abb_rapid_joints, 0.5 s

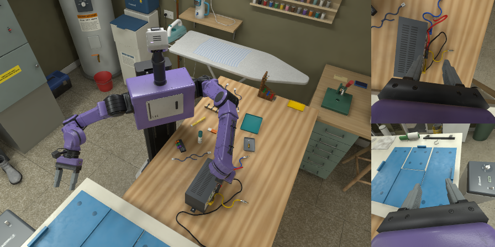R joints 146 127 60 137 -105 -99 -113, 417 -529 259, 71 -41 -58, -50 -87 1, 60. L joints 119 2 45 48 87 129 115, 584 144 234, -24 28 -93, 75 66 0, 50. Torso joints 734. Base. Camera 1100 -213 1267, -63 21 -74, 32 95 0
T_ROB_R: MoveAbsJ [145.9,127.3,60.3,137.4,-105.0,-98.6,-113.3], vmax, fine, tool0;
T_ROB_R: g_MoveTo 60.4;
T_ROB_L: MoveAbsJ [118.7,2.5,45.0,48.3,86.7,128.9,114.7], vmax, fine, tool0;
T_ROB_L: g_MoveTo 49.6;
Set_torso [733.6];
Set_base [0.0,0.0,0.0];

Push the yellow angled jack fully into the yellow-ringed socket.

T_ROB_L: MoveAbsJ [118.6,2.1,44.5,47.7,86.6,129.8,113.8], vmax, fine, tool0;
